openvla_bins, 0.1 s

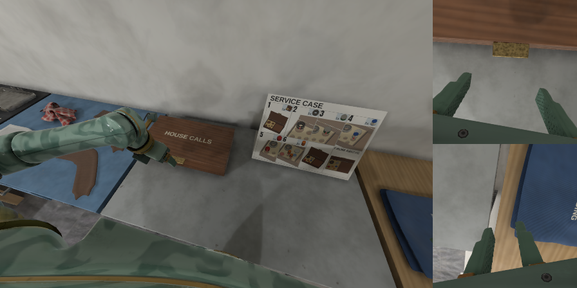R 596 252 383, -1 63 78, 99 -12 11, 29. L -193 51 521, 9 42 90, 91 33 -24, 88. Base. Head 14 52. Camera 609, 0 -62 -78

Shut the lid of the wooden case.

128 128 128 128 128 128 68 125 126 121 118 128 135 204 128 128 128 128 128
